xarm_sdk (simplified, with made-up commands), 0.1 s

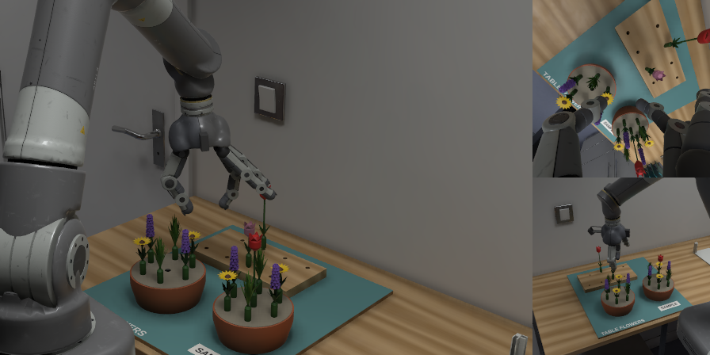R 549 241 1086, 5 -6 -100, 86 -51 8, 49, tips 0 -36 176, 30 121 160, 0 36 178, -30 120 161. Base. Camera -396 -878 1724, 65 66 -37, 72 -69 3
arm.set_servo_cartesian([548.6, 241.0, 1085.7, 175.4, 1.6, 59.3])
arm.set_gripper_position(271)
arm.move_thumb(0.0, -36.2, 176.1)
arm.move_index(30.3, 121.4, 159.8)
arm.move_middle(0.0, 35.7, 178.3)
arm.move_ring(-30.3, 119.8, 161.3)
base.move(0.0, 0.0, 0.0)

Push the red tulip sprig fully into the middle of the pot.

arm.set_servo_cartesian([586.5, 247.0, 1118.4, 176.0, 2.1, 57.2])
arm.set_gripper_position(260)
arm.move_thumb(0.0, -36.1, 176.2)
arm.move_index(30.3, 123.6, 157.9)
arm.move_middle(0.0, 34.1, 178.1)
arm.move_ring(-30.3, 124.0, 157.6)
base.move(0.1, 0.0, 0.0)
